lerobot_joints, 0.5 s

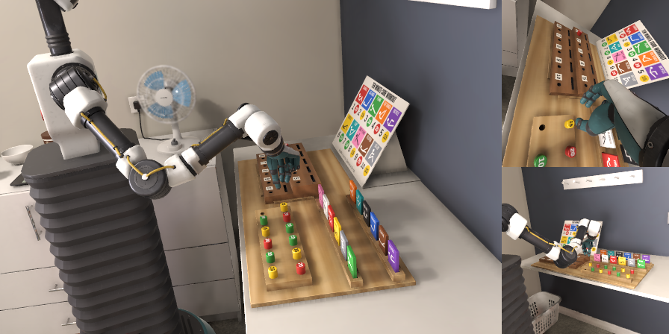R joints 25 38 91 63 -88 -39, 508 -373 1019, 0 0 -100, 71 71 0, 30, tips 15 24 124, 23 69 125, 7 70 125, -10 40 66, -22 39 60. Torso joints 457. Base. Camera 122 -1473 1574, 24 89 -39, 94 -31 -12
{"j1.pos": 25.5, "j2.pos": 37.6, "j3.pos": 91.3, "j4.pos": 62.6, "j5.pos": -88.3, "j6.pos": -38.8, "grip.pos": 31, "thumb_x.pos": 15.2, "thumb_y.pos": 24.3, "thumb_z.pos": 124.3, "index_x.pos": 23.3, "index_y.pos": 69.4, "index_z.pos": 125.1, "middle_x.pos": 6.6, "middle_y.pos": 69.6, "middle_z.pos": 125.4, "ring_x.pos": -10.2, "ring_y.pos": 40.1, "ring_z.pos": 65.9, "little_x.pos": -21.6, "little_y.pos": 38.8, "little_z.pos": 59.8, "t1.pos": 457.3, "forward.pos": 0.0, "left.pos": 0.0, "turn_left.pos": 0.0}

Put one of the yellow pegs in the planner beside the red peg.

{"j1.pos": 22.5, "j2.pos": 38.7, "j3.pos": 86.8, "j4.pos": 64.2, "j5.pos": -83.5, "j6.pos": -44.0, "grip.pos": 32, "thumb_x.pos": 15.3, "thumb_y.pos": 24.4, "thumb_z.pos": 124.3, "index_x.pos": 23.3, "index_y.pos": 69.4, "index_z.pos": 125.1, "middle_x.pos": 6.6, "middle_y.pos": 69.5, "middle_z.pos": 125.4, "ring_x.pos": -10.2, "ring_y.pos": 40.1, "ring_z.pos": 65.8, "little_x.pos": -21.4, "little_y.pos": 38.8, "little_z.pos": 59.8, "t1.pos": 457.3, "forward.pos": 0.0, "left.pos": 0.1, "turn_left.pos": 0.0}
